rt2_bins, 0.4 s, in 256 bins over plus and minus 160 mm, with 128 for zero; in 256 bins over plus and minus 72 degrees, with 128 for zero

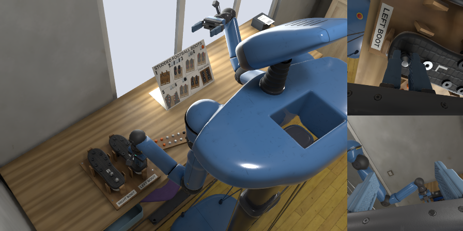R 564 -167 1445, -26 96 13, 93 29 -24, 94. L 389 310 935, 0 1 -100, 95 33 0, 17. Base. Camera -356 683 2388, 49 -38 -79, -57 -82 4

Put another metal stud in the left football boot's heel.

0 128 128 128 128 128 128 0 128 128 128 128 128 50 255 128 128 128
